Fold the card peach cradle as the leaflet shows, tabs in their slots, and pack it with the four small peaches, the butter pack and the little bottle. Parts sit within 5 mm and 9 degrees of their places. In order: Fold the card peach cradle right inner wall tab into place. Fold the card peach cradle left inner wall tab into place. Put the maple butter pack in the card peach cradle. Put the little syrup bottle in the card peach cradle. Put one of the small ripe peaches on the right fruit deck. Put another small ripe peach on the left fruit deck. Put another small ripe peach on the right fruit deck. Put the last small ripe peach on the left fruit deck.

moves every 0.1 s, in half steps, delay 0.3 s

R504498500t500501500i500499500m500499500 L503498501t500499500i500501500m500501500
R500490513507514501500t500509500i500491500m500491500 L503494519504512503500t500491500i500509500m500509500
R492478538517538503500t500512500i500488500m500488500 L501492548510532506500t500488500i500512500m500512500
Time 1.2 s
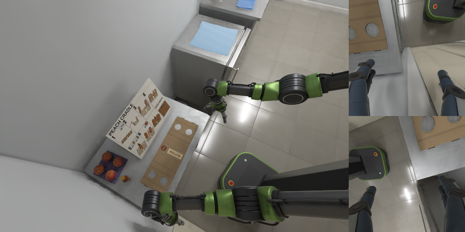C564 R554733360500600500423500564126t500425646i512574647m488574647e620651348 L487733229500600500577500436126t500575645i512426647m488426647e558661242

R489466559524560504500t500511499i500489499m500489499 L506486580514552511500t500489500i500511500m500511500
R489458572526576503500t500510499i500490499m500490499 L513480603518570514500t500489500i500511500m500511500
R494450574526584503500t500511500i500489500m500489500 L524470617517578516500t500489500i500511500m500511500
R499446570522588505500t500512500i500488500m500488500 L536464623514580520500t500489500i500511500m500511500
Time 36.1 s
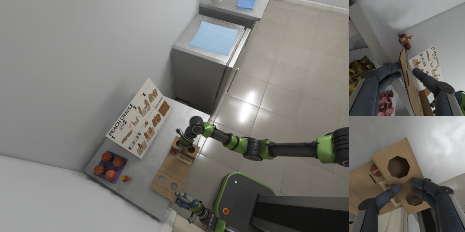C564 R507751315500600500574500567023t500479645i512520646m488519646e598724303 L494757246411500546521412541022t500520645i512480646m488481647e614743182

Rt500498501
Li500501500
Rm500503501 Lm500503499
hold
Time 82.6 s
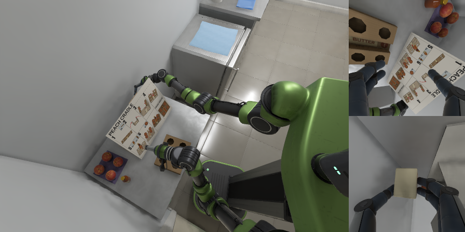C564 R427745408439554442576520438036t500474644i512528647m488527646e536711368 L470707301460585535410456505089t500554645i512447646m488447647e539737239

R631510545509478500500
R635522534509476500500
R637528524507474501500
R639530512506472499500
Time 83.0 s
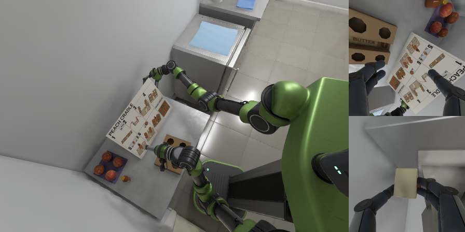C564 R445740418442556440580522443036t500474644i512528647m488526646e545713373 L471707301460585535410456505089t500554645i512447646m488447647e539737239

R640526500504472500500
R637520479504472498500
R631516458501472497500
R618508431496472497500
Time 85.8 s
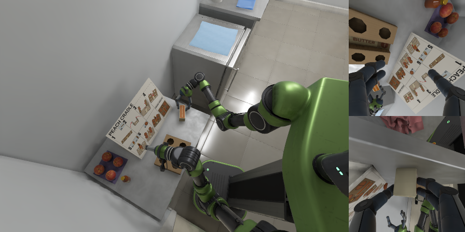C564 R504755385476553419597520484036t500473645i512527647m488526646e572737350 L471707301460585535411456505089t500554645i512447646m488447647e539737239

R503504496t500499500i500502500m500502500 L450498425499480498500
Rt500498500i500503500m500503500 L438498406499474498500
Rt500497500i500504500m500504500 L431498396500472500500
Rt500493500i500508500m500508500 L428498390500470500500
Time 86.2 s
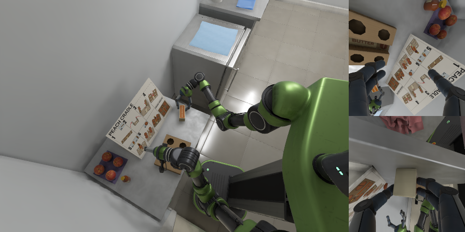C564 R504755385476553419597520484037t500472645i512527647m488526646e572737350 L468707298459585534410456502089t500554645i512447646m488447647e538737239

Rt500489500i500510500m500511500 L427498393501470502500
R502494499 L429498397501470502500
R503484505 L442498413499474503500
R503466512502498499500 L455498431499480503500
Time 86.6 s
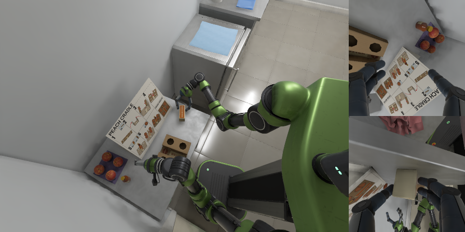C564 R504756385476554419597520485046t500468645i512532647m488530646e572737350 L458707283455585528411456489089t500554645i512447646m488447647e534738235

R503440510509494496500 L473498455
R496420495517486489500 L488498475500494500500
R482422458533476481500
R468438417549470474500 L500500496500498500500
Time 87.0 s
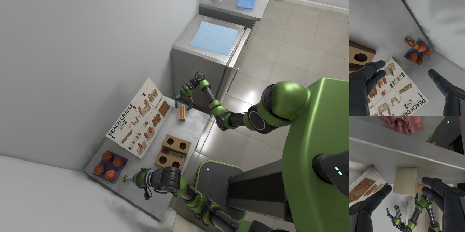C564 R504755385476554419597520485063t500459645i512539647m488539646e572737351 L448707269451585522413456477089t500554645i512447646m488447647e531737231

R460460395563474469500
R457476390573482471500
R458490396579490479500
R455502400581494489500
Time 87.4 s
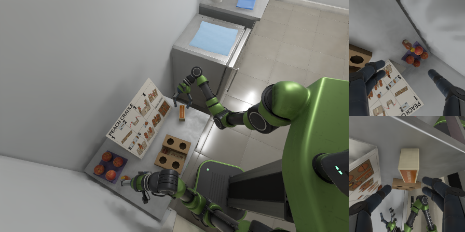C564 R503744384487564424599514495063t500459645i512540647m488539646e567735352 L446707265451585520414456474089t500554645i512447646m488447647e530737231

R453514396577490502500
R453522391570484510500
R462524400556480515500
R472520420542482513500
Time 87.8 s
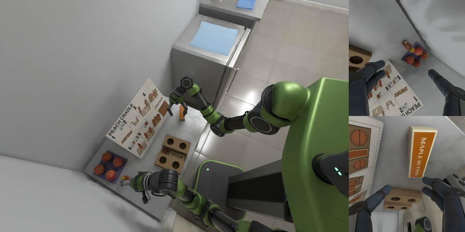C564 R495742365506592461600497508063t500459645i512540647m488539646e563738340 L445707265450585519414456474089t500554645i512447646m488447647e530737231

R484514450525488510500
L502498499
hold
R501500497501498502500
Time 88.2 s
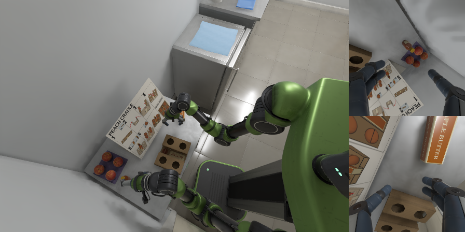C564 R489746350502600495599499517063t500459645i512540647m488539646e568741327 L445707265450585519414456474089t500554645i512447646m488447647e530737231

hold
hold
hold
hold
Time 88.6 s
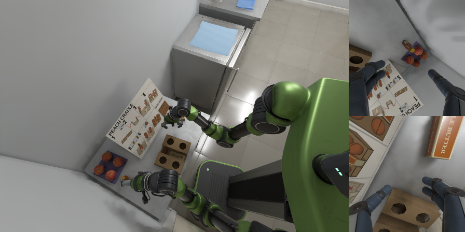C564 R487747347500600500598500519063t500459645i512540647m488539646e570742325 L445707265450585519414456474089t500554645i512447646m488447647e530737231

hold
R500500500
R500502500
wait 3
R502496499 L504498498
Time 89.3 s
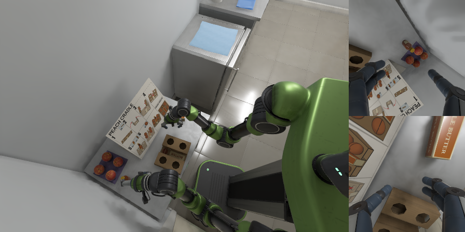C564 R487747347500600500598500520063t500459645i512540647m488539646e570742325 L445707265450585519414456474089t500554645i512447646m488447647e530737231

R502488499e498488501 L504488498e500490500
R502472499e498472501 L504472498e500472500
R502454499e498456501 L502454499e498456501
R502444499e496446502 L502444499e498446501
R502446499e498446501 L502446499e502446499
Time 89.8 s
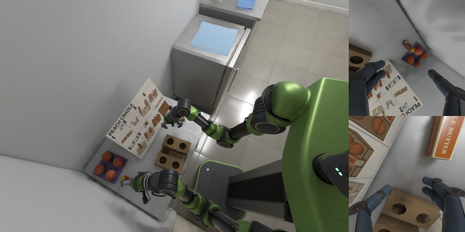C564 R487747347500600500598500520063t500459645i512540647m488539646e570742325 L446707265450585519414456474089t500554645i512447646m488447647e530737231

R502460499e500458500 L501460497e501458497
hold
hold
L502496499
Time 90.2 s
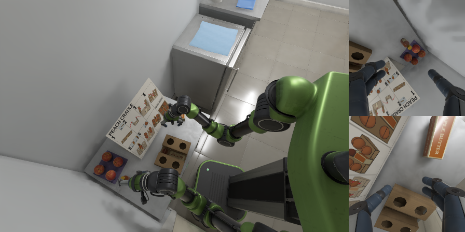C564 R487739348500600500598500520063t500459645i512540647m488539646e569734325 L446699265450585519414456474089t500554645i512447646m488447647e530730231

hold
hold
B501499496
B504497483
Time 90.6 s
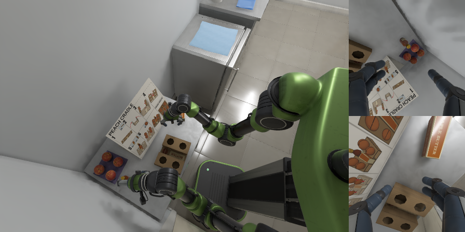C564 R487737348500600500598500520063t500459645i512540647m488539646e570731325 L445696265450585519414456474089t500554645i512447646m488447647e530727231

B508493465
R499500503 B512490451
B513488445
B512489448
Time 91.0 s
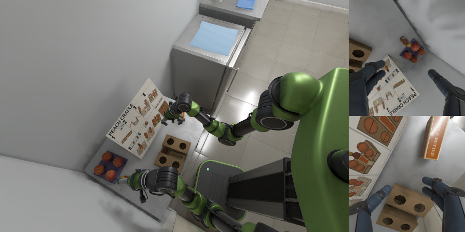C564 R489736350500600500598500518063t500459645i512540647m488539646e571731326 L445696268451585521414456475089t500554645i512447646m488447647e529727233

B509492460
B505496478
hold
hold
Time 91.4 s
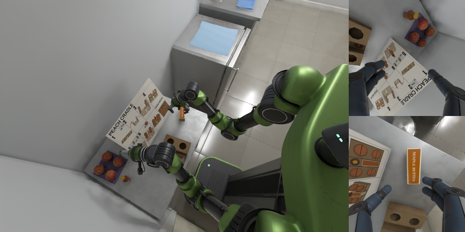C564 R500737372500600500600500503063t500459645i512540647m488539646e577731335 L444696298455585528411456489089t500554645i512447646m488447647e522727249

hold
hold
hold
hold
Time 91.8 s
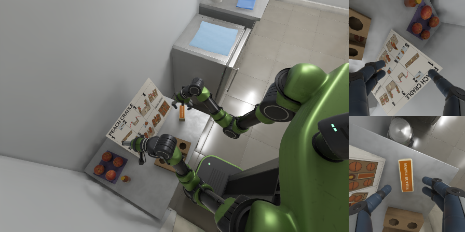C564 R504736376500600500600501499063t500459645i512540647m488539646e580731337 L446696304456585530411456492089t500554645i512447646m488447647e521727253

hold
hold
hold
hold
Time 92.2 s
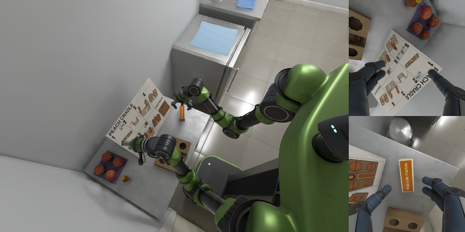C564 R503737376500600500600500499063t500459645i512540647m488539646e579731337 L445696305456585529411456493089t500554645i512447646m488447647e521727253

hold
R503498501 L494496470499488498500
R505498502500502500500 L488494439499474498500
R505498502 L479492403499458498500
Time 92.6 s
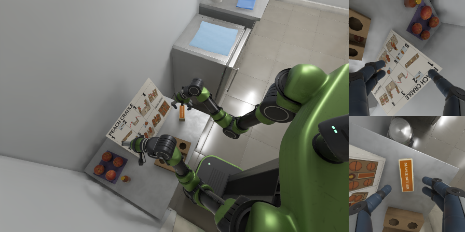C564 R504736376500600500600500499063t500459645i512540647m488539646e579731337 L445696304456585530411456492089t500554645i512447646m488447647e521727253

L473490382499448498500
L470490372499444498500
L470490372500444500500
L477490389499452503500
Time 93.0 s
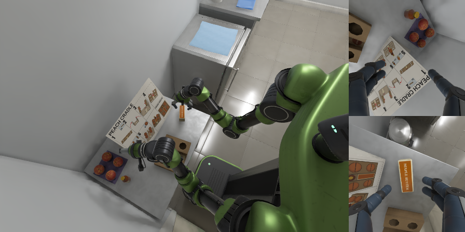C564 R504736377500600500600500498063t500459645i512540647m488539646e579731337 L443695294453585522412457479089t500554645i512447646m488447647e520727252

L482492413499462503500
R502498499 L491494444499474503500
L494496470
hold
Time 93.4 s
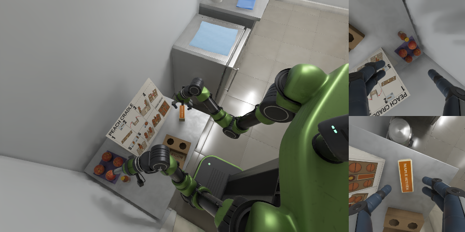C564 R504736377500600500600500498063t500459645i512540647m488539646e579731337 L438694275448585508422457455089t500554645i512447646m488447647e518727249

hold
hold
hold
R499518498
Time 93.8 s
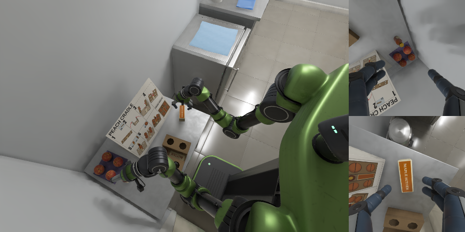C564 R504736377500600500600500498063t500459645i512540647m488539646e579731337 L437694269447585504426456449089t500554645i512447646m488447647e517727249

R498536496500502500500
R498556496
R498564496
R499564498
R502554499
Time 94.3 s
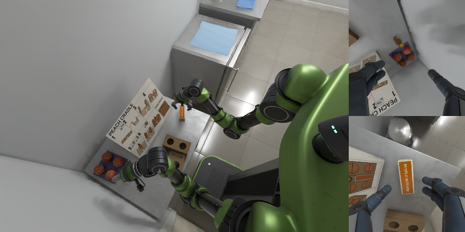C564 R504739377500600500600500498063t500459645i512540647m488539646e580732336 L437694269447585503426456449089t500554645i512447646m488447647e517727249

R502536499
hold
hold
hold
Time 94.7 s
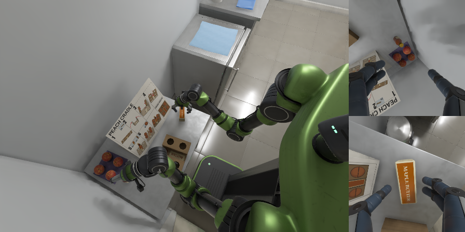C564 R503749376500600500600500497063t500459645i512540647m488539646e585732333 L437694269447585503426456449089t500554645i512447646m488447647e517727249

hold
R502500499t500504501i500496500m500496501
R502502499t500512501i500488500m500488501
Rt500512500i500488500
R502502499t500512500i500488500m500488500
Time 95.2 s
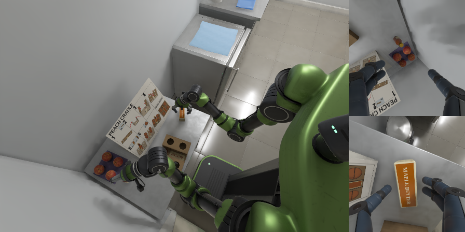C564 R503751376500600500600500497063t500459645i512540647m488539646e586733332 L437694269447585503426456449089t500554645i512447646m488447647e517727249

Rt500505500i500496500m500496500
R502498499t500506499i500496499m500496499
R502496499t500511496i500492497m500491497
R502494499t500517494i500487496m500486496
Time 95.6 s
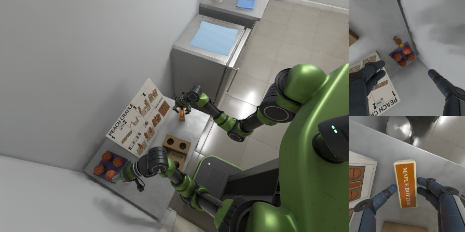C564 R503752376500600500600500497038t500472646i512527647m488527647e586733332 L437694269447585503426456449089t500554645i512447646m488447647e517727249

R501482497
R501468497t500517495i500487497m500485496
R501448493500498500500t500516495
R499432485500492500500
R495428453500478500500
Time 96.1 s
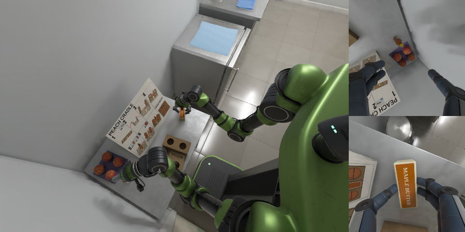C564 R504751376500600500600500497035t500474645i512526646m488526647e586733332 L437694269447585503426456449089t500554645i512447646m488447647e517727249

R491434422500462500500
R490452393500450500500
R487466379500442500500
R487480373500440500500
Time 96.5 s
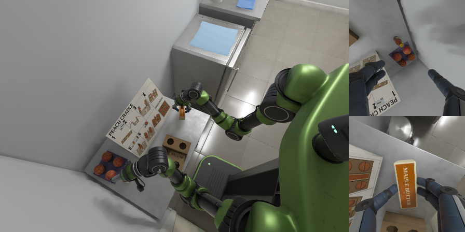C564 R503742374500600500600500501034t500474645i512526646m488526647e582732334 L437694269447585503426456449089t500554645i512447646m488447647e517727249

R486486371499438498500
R486490371497438499500
R486490371498436501500
R486490371498436501500
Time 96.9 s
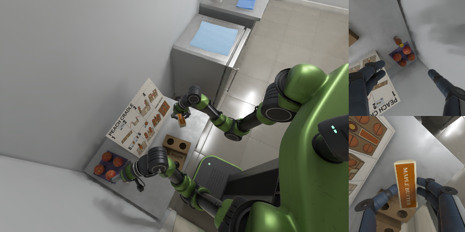C564 R501736359500600501597500526034t500474645i512526646m488526647e581732333 L437694269447585503426456449089t500554645i512447646m488447647e517727249

R486490371498436501500
R486492371498438501500
R487494370497438499500
R487498373499438498500
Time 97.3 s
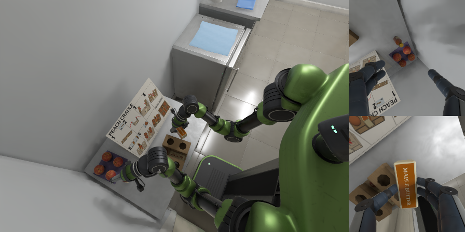C564 R499734338500600501582500558034t500474645i512526646m488526647e579732330 L437694269447585503426456449089t500554645i512447646m488447647e517727249

R487504379499442498500
R491520409498456501500
R496530442498472501500
R500528473
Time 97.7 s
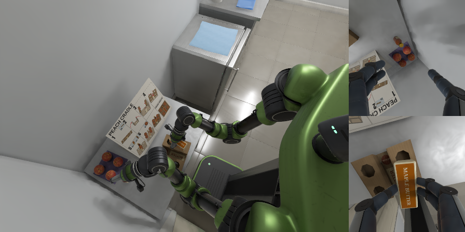C564 R496733315500600501553499584034t500474645i512526646m488526647e573731327 L437694269447585503426456449089t500554645i512447646m488447647e517727249

R501518488 L504498500
hold
hold
hold
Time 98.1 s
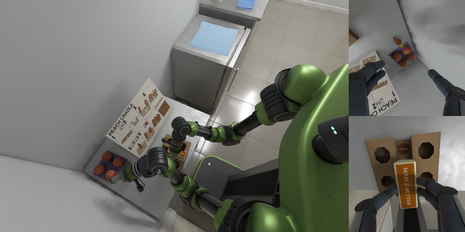C564 R495737304500600501536499593034t500474645i512526646m488526647e572730324 L437694269447585504426456449089t500554645i512447646m488447647e517727249

hold
R501518502
R500540504
R500556504
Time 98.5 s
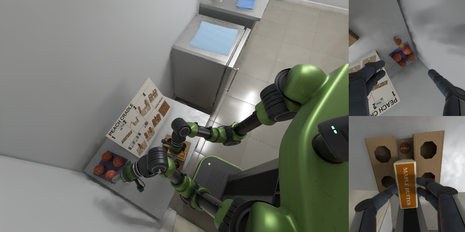C564 R495738303500600500535500594034t500474645i512526646m488526647e573730324 L437694269447585504426456449089t500554645i512447646m488447647e517727249

R501560502
R500552500
R500538500
R503522501
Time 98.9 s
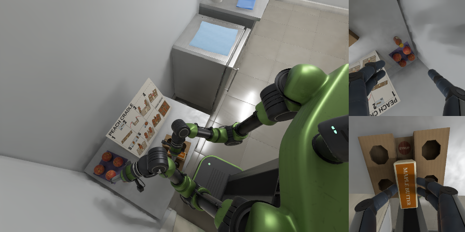C564 R494745303500600500535500594034t500474645i512526646m488526647e575731324 L437694269447585504426456449089t500554645i512447646m488447647e517727248

hold
hold
hold
R502502499t500508498i500493498m500493498 L511530495516490501500
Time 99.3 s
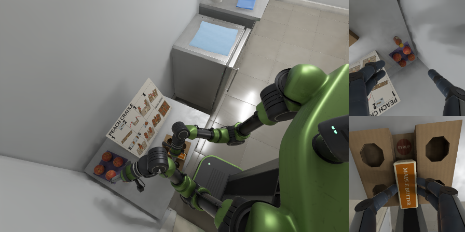C564 R494751303500600500535500594034t500474645i512526646m488526647e578732325 L437694269447585504426456449089t500554645i512447646m488447647e517727248

Rt500501500i500500501m500500501 L522562489534480501500
Rt500499500i500502500m500502500 L533590481554468505500
Rt500498500i500503500m500503500 L540602478566460508500
Rt500497500i500504500m500504500 L541600475572456511500
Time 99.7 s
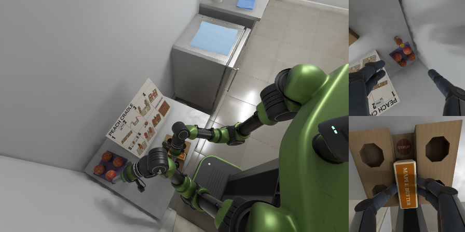C564 R494751303500600500535500594035t500474645i512526646m488526647e578732325 L437695269447585504427457447089t500554645i512447646m488447647e518727248

Rt500492500i500508500m500508500 L540594476575456512500
Ri500508500m500509500 L539588479578456513500
R503498501i500508500m500509500 L539590481580456509500
R501484502i500506500m500507500 L543596479580456505500
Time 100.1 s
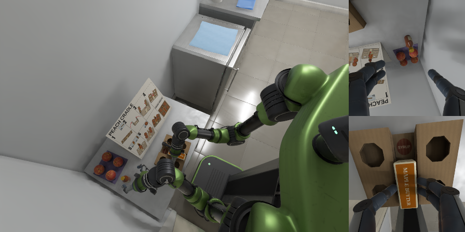C564 R494751303500600500535500594040t500471645i512529646m488528646e578732325 L442710266441578520441476423089t500554645i512447646m488447647e535732235

R497464499 L547600477578456500500
R484440495496506497500i500499500m500499500 L546592475566460499500
R465426488493512495500i500497500m500497500 L540576478552466497500
R432436480487522491500 L527550482534478497500
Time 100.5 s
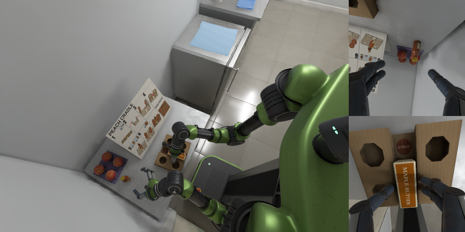C564 R494751303500600500535500594055t500465645i512537646m488537646e578732325 L448725264430562536463511408089t500554645i512447646m488447647e556732220

R402456472480532487500m500498500 L515524490
R383474466478538482500
R373484464477540480500
R370488462480540478500
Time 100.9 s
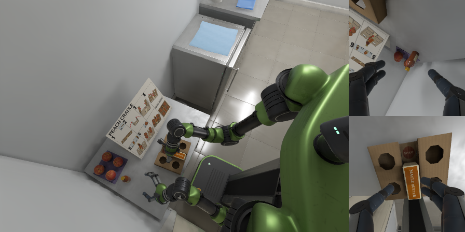C564 R487740301503600496542503591054t500464645i512536646m488536646e569730324 L454738260423550539482542411089t500554645i512447646m488447647e571728212

R371486459483538479500
R373482455491532482500
R375478450500526487500
R380478441510516497500
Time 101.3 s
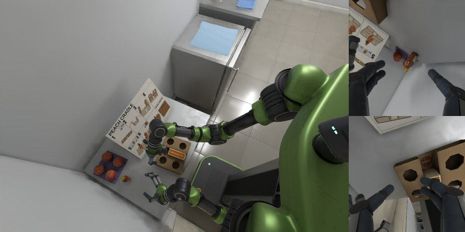C564 R467738295513598482562506578054t500464645i512535646m488536647e551722323 L455739260423550539483544412089t500554645i512447646m488447647e572728211

R384480432521508510500
R391482422527498523500
R396482415533492531500
R401482413536484538500
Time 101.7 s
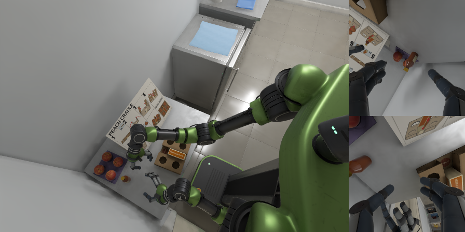C564 R446735286518596480572501569054t500464645i512535646m488536647e533709320 L455739260423550539483543412089t500554645i512447646m488447647e572728211

R411486414536482542500
R434502434528484535500
R457520459519488524500
R480522481
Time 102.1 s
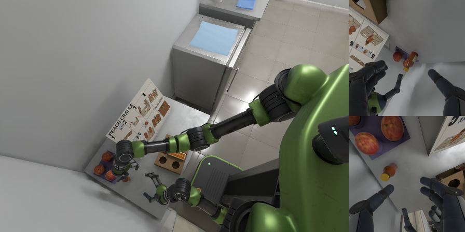C564 R431733275506600495570499572054t500464645i512535646m488536647e522696309 L455739260423550539483543412089t500554645i512447646m488447647e572728211

R492516493506496508500
hold
hold
hold
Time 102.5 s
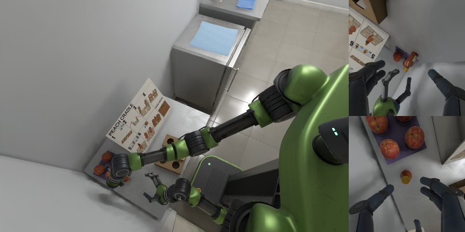C564 R421735267491599508564500577054t500464645i512535646m488536647e520690302 L455739260423550540483543412089t500554645i512447646m488447647e572728211

hold
L503500501
hold
hold
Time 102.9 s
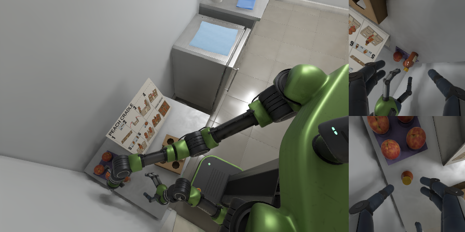C564 R421735266489599509564500577054t500464645i512535646m488536647e520690301 L455739260423550540483543412089t500554645i512447646m488447647e572728211

hold
R504496505 L502498504
L503498505
hold
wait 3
